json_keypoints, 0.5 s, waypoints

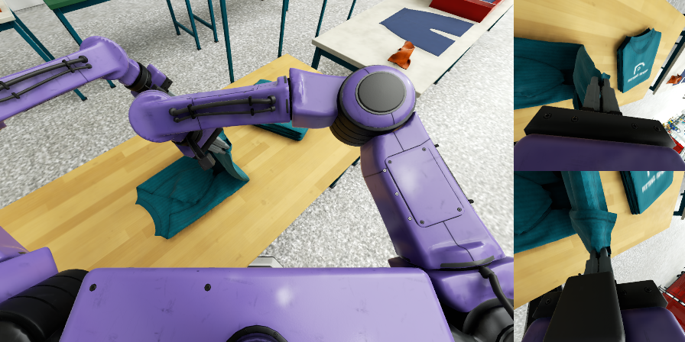R 435 95 1067, 33 -37 -87, 58 -64 50, 6. L 604 248 1069, 33 -37 -87, 58 -64 50, 8. Base. Head 0 60. Camera 117 0 1489, 50 0 -87, 0 -100 0
{"right": {"points": [395.0, 140.0, 1171.4, 427.3, 103.5, 1061.0, 442.4, 86.8, 1074.0]}, "left": {"points": [563.7, 291.6, 1172.9, 612.1, 238.5, 1075.8, 595.8, 256.5, 1061.8]}, "base": [0.0, 0.0, 0.000], "head": [0.000, 1.048]}

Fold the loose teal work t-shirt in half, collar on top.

{"right": {"points": [354.2, 184.9, 1118.8, 388.8, 146.0, 1009.8, 404.3, 128.9, 1024.2]}, "left": {"points": [523.6, 336.4, 1119.9, 573.7, 280.4, 1025.3, 558.0, 297.7, 1010.7]}}
